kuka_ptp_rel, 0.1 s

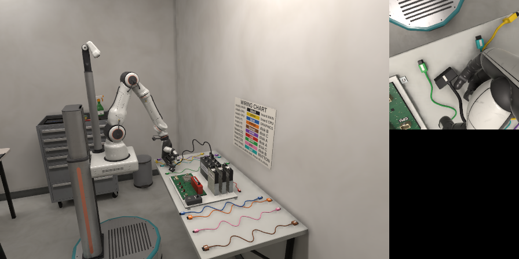R joints -16 16 140 -57 24 -65, 464 -19 58, 50 -66 -56, -24 51 -82, 40, tips 22 24 169, 22 109 171, 9 62 105, -14 57 94, -30 55 84. Torso joints 535. Base. Camera 38 -1599 814, 33 90 -29, 94 -34 -1

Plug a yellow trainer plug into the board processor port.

PTP_REL {A1 -0.76, A2 -0.84, A3 0.27, A4 1.06, A5 0.72, A6 -0.79}
GRIP(40.4)
